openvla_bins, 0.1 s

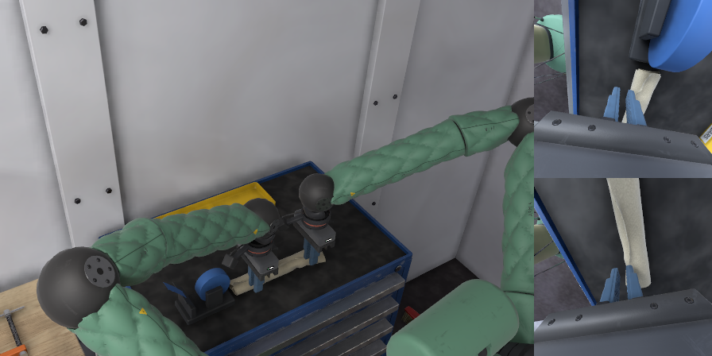R 109 196 1537, -4 78 62, -52 -55 66, 13. L -26 249 1461, -5 78 62, -51 -55 65, 13. Base. Camera 1148, 4 -78 -62

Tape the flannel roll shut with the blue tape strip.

128 128 127 128 128 128 30 128 128 127 128 128 128 29 128 128 128
